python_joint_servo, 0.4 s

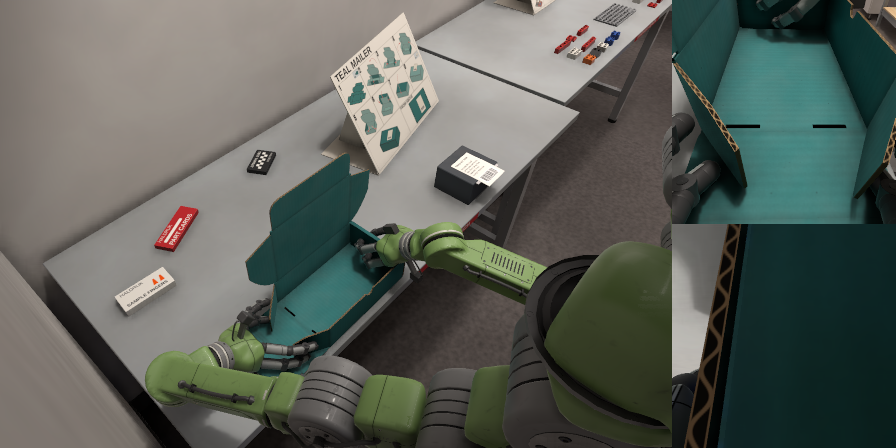R joints -19 -20 28 93 -4 -65 -46, 561 -107 33, 76 -5 -65, 5 100 -2, 4, tips 18 -9 145, 18 11 142, -18 11 144, -18 -9 145. L joints 23 24 34 15 101 -129 19, 542 179 36, -2 -88 -47, -100 3 0, 126, tips 18 75 145, 18 -69 147, -18 -54 146, -18 68 147. Torso joints 766. Base. Camera 103 462 893, 48 -48 -73, -73 -68 -2
right.servo_j([-0.339, -0.354, 0.491, 1.626, -0.064, -1.135, -0.800])
right.gripper.move(0.004)
right.move_thumb(0.018, -0.009, 0.145)
right.move_index(0.018, 0.011, 0.142)
right.move_middle(-0.018, 0.011, 0.144)
right.move_ring(-0.018, -0.009, 0.145)
left.servo_j([0.408, 0.413, 0.594, 0.264, 1.770, -2.247, 0.329])
left.gripper.move(0.126)
left.move_thumb(0.018, 0.075, 0.145)
left.move_index(0.018, -0.069, 0.147)
left.move_middle(-0.018, -0.054, 0.146)
left.move_ring(-0.018, 0.068, 0.147)
torso.move(0.766)
base.move(0.000, 0.000, 0.000)

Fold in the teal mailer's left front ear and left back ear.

right.servo_j([-0.341, -0.360, 0.453, 1.621, -0.137, -1.028, -0.787])
right.gripper.move(0.000)
right.move_thumb(0.019, 0.005, 0.138)
right.move_index(0.018, 0.000, 0.137)
right.move_middle(-0.018, -0.009, 0.135)
right.move_ring(-0.018, 0.012, 0.134)
left.servo_j([0.407, 0.419, 0.589, 0.263, 1.769, -2.245, 0.328])
left.gripper.move(0.119)
left.move_thumb(0.018, 0.070, 0.146)
left.move_index(0.018, -0.064, 0.147)
left.move_ring(-0.018, 0.066, 0.147)
